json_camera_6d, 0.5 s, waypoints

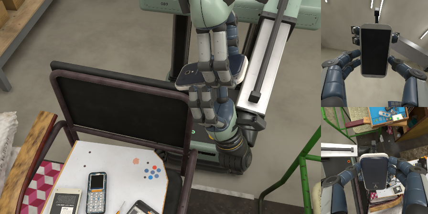R 108 -68 478, 34 70 63, -36 72 -60, 58, tips 0 -38 145, 12 37 147, -12 37 146. L 80 -50 517, -36 -66 -65, 34 -75 57, 58, tips 0 38 145, 12 -37 146, -12 -37 146. Camera 739, 0 -63 -78
{"right": {"position": [0.108, -0.068, 0.478], "rotation": [0.872, 0.024, -0.489, -0.356, 0.716, -0.600], "gripper": 0.058, "thumb": [0.000, -0.038, 0.145], "index": [0.012, 0.037, 0.147], "middle": [-0.012, 0.037, 0.146]}, "left": {"position": [0.080, -0.050, 0.517], "rotation": [0.865, 0.016, -0.501, 0.344, -0.747, 0.569], "gripper": 0.058, "thumb": [0.000, 0.038, 0.145], "index": [0.012, -0.037, 0.146], "middle": [-0.012, -0.037, 0.146]}}

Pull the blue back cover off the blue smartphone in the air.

{"right": {"position": [0.107, -0.070, 0.475], "rotation": [0.872, 0.027, -0.489, -0.357, 0.717, -0.598], "gripper": 0.050, "thumb": [0.000, -0.033, 0.145], "index": [0.012, 0.034, 0.147], "middle": [-0.012, 0.033, 0.146]}, "left": {"position": [0.082, -0.050, 0.515], "rotation": [0.867, 0.017, -0.498, 0.343, -0.746, 0.571], "gripper": 0.043, "thumb": [0.000, 0.009, 0.137], "index": [0.012, -0.014, 0.141], "middle": [-0.012, -0.014, 0.142]}}
